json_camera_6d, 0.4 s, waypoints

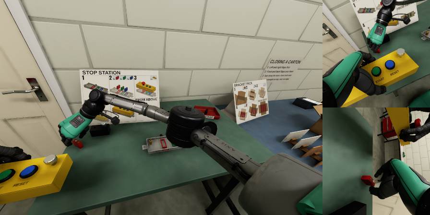R -361 136 455, -50 60 62, -42 46 -78, 16, tips 15 25 125, 15 69 126, 6 43 75, -10 40 67, -21 39 60. L -346 164 245, 25 79 56, 20 52 -83, 68, tips 15 -5 125, 21 -88 125, 4 -88 126, -13 -87 122, -27 -90 108. Base. Camera 1299, 5 -85 -53
{"right": {"position": [-0.361, 0.136, 0.455], "rotation": [0.758, 0.652, -0.015, -0.415, 0.464, -0.782], "gripper": 0.016, "thumb": [0.015, 0.025, 0.125], "index": [0.015, 0.069, 0.126], "middle": [0.006, 0.043, 0.075], "ring": [-0.010, 0.040, 0.067], "little": [-0.021, 0.039, 0.060]}, "left": {"position": [-0.346, 0.164, 0.245], "rotation": [0.946, -0.323, 0.026, 0.201, 0.523, -0.828], "gripper": 0.068, "thumb": [0.015, -0.005, 0.125], "index": [0.021, -0.088, 0.125], "middle": [0.004, -0.088, 0.126], "ring": [-0.013, -0.087, 0.122], "little": [-0.027, -0.090, 0.108]}, "base": [0.000, 0.000, 0.000]}

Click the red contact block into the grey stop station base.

{"right": {"position": [-0.363, 0.150, 0.464], "rotation": [0.758, 0.653, -0.020, -0.420, 0.465, -0.779], "gripper": 0.016, "thumb": [0.015, 0.024, 0.125], "index": [0.015, 0.069, 0.126], "middle": [0.006, 0.043, 0.074], "ring": [-0.010, 0.040, 0.067], "little": [-0.021, 0.039, 0.060]}, "left": {"position": [-0.346, 0.163, 0.244], "rotation": [0.946, -0.323, 0.026, 0.201, 0.524, -0.828], "gripper": 0.053, "thumb": [0.016, -0.038, 0.121], "index": [0.020, -0.069, 0.124], "middle": [0.004, -0.081, 0.125], "ring": [-0.013, -0.083, 0.122], "little": [-0.028, -0.089, 0.109]}, "base": [0.000, 0.000, 0.000]}
